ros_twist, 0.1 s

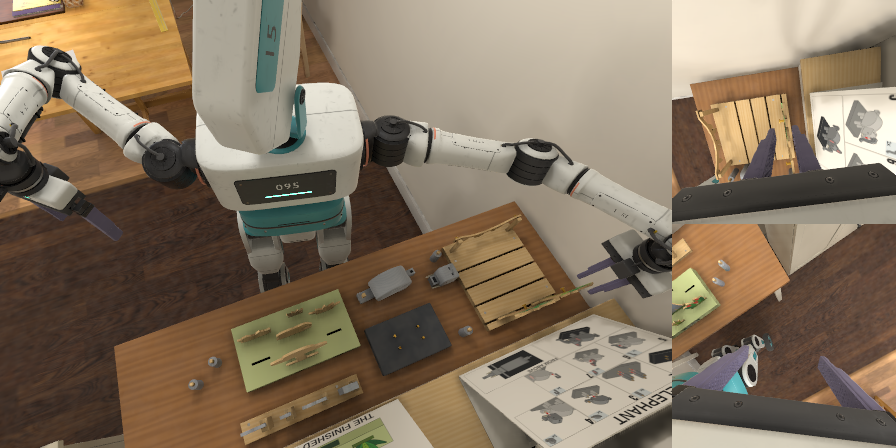R 130 -440 320, 0 0 -100, -48 -88 0, 128. L 400 690 213, -2 -1 -100, 98 21 -2, 30. Base. Camera 543 21 1008, -44 9 -90, 16 99 3

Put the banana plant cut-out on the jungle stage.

right_twist: {linear: {x: 0.000, y: 0.000, z: 0.000}, angular: {x: 0.00, y: 0.00, z: 0.00}}
right_gripper: {position: 0.128}
left_twist: {linear: {x: 0.005, y: 0.000, z: -0.102}, angular: {x: -0.01, y: 0.03, z: 0.00}}
left_gripper: {position: 0.030}
cmd_vel: {linear: {x: 0.000, y: 0.000}, angular: {z: 0.00}}
